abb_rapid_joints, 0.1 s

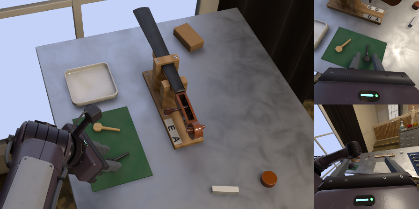R joints 34 40 0 132 -64 16 -84, 412 -39 390, 22 97 -8, 95 -23 -23, 110. L joints 96 -10 124 139 30 -47 57, 218 533 25, 21 58 -79, 94 -34 0, 37. Torso joints 708. Camera 537 186 832, -32 52 -80, 81 58 6
T_ROB_R: MoveAbsJ [34.2,40.2,0.2,131.6,-64.4,15.9,-84.3], vmax, fine, tool0;
T_ROB_R: g_MoveTo 110.0;
T_ROB_L: MoveAbsJ [95.6,-10.3,123.6,139.0,29.8,-47.0,57.3], vmax, fine, tool0;
T_ROB_L: g_MoveTo 36.5;
Set_torso [708.3];

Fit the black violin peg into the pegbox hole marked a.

T_ROB_R: MoveAbsJ [34.2,40.2,0.3,131.6,-64.4,15.9,-84.3], vmax, fine, tool0;
T_ROB_L: MoveAbsJ [95.0,-10.6,125.1,138.6,27.4,-47.3,59.7], vmax, fine, tool0;
